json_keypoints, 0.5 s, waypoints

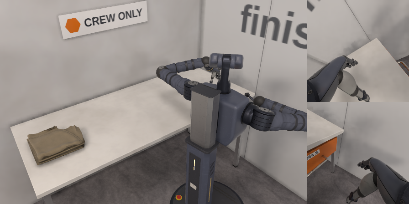R 451 -33 818, 2 24 -97, 99 -10 -1, 96, tips 15 -10 124, 21 102 125, 4 105 125, -12 105 122, -28 101 104. L 487 342 949, 4 0 -100, -100 -1 -4, 96, tips 15 11 123, 21 -102 125, 4 -105 125, -13 -106 122, -28 -104 103. Base. Camera -1077 -684 1877, 57 64 -51, 72 -69 -4
{"right": {"points": [448.4, -61.5, 934.2, 393.1, -27.0, 817.9, 508.5, -39.1, 817.3], "thumb": [14.8, -10.3, 123.6], "index": [21.3, 102.3, 125.4], "middle": [3.8, 105.3, 125.3], "ring": [-12.5, 105.4, 122.0], "little": [-27.8, 101.4, 103.9]}, "left": {"points": [482.0, 342.4, 1068.9, 428.7, 341.6, 946.8, 544.6, 343.1, 951.2], "thumb": [14.9, 11.4, 123.1], "index": [21.1, -102.4, 125.3], "middle": [3.7, -105.0, 125.3], "ring": [-13.0, -106.0, 121.9], "little": [-27.9, -103.6, 102.6]}, "base": [0.0, 0.0, 0.000]}

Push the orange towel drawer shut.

{"right": {"points": [446.0, -69.7, 949.3, 391.1, -38.1, 832.0, 506.5, -50.2, 832.1], "thumb": [14.8, -12.0, 123.0], "index": [21.4, 105.9, 124.5], "middle": [3.9, 106.4, 125.6], "ring": [-12.4, 106.4, 122.0], "little": [-28.2, 103.6, 102.8]}, "left": {"points": [480.9, 340.0, 1072.7, 427.6, 339.2, 950.5, 543.5, 340.6, 955.0], "thumb": [15.0, 12.1, 123.0], "index": [21.2, -105.5, 123.9], "middle": [3.8, -106.0, 125.3], "ring": [-12.9, -106.7, 121.9], "little": [-27.7, -104.4, 102.3]}}
